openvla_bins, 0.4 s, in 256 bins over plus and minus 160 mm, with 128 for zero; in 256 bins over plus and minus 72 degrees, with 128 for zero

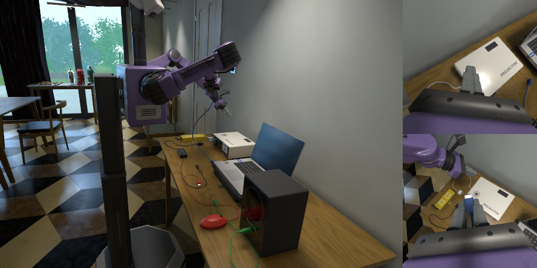R 86 -231 1373, 25 53 81, 90 17 -39, 20. L 190 -127 1587, 58 81 -3, -43 27 -86, 0. Base. Camera 585, 3 -95 -31

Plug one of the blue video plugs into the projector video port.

108 217 154 109 147 148 0 136 141 120 128 124 127 0 128 128 128
